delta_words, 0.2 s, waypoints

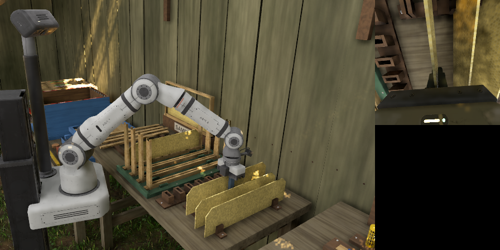R 190 676 1108, 0 100 0, 59 0 -81, 2. Base. Camera 748, 1 34 94, 100 -3 0

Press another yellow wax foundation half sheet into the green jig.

R left 6 up 55 away 9 tipaway 0 close 2 B500500500
